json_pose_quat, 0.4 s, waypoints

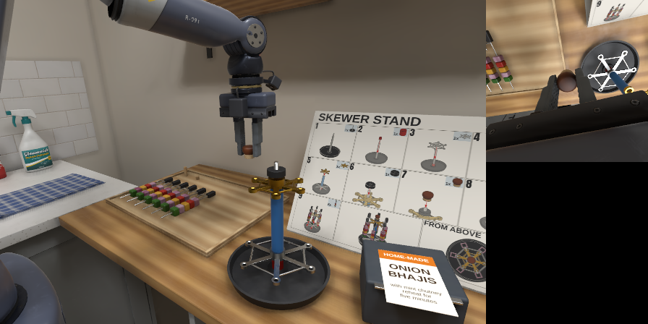R 549 -136 1118, 0 0 -100, 15 -99 0, 28. Base. Camera 103 -505 1272, 72 63 -30, 64 -76 -5
{"arm": {"position": [0.549, -0.136, 1.118], "rotation": [0.000, 0.997, 0.077, 0.002], "gripper": 0.028}, "base": [0.000, 0.000, 0.000]}

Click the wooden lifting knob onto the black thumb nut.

{"arm": {"position": [0.500, -0.217, 1.158], "rotation": [0.002, 1.000, 0.013, 0.000], "gripper": 0.018}}
